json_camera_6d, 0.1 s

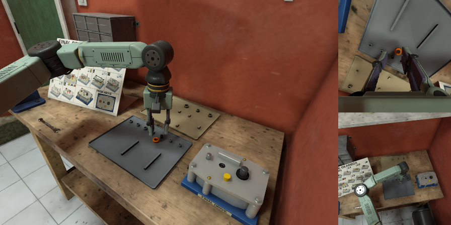R -35 55 586, -3 84 54, -100 -4 2, 36. Base. Camera 432, 4 -84 -54
{"arm": {"position": [-0.035, 0.055, 0.586], "rotation": [-0.042, 0.540, -0.841, -0.999, -0.044, 0.022], "gripper": 0.036}, "base": [0.000, 0.000, 0.000]}

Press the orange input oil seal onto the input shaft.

{"arm": {"position": [-0.046, 0.062, 0.602], "rotation": [-0.083, 0.529, -0.844, -0.996, -0.071, 0.053], "gripper": 0.036}, "base": [0.000, 0.000, 0.000]}
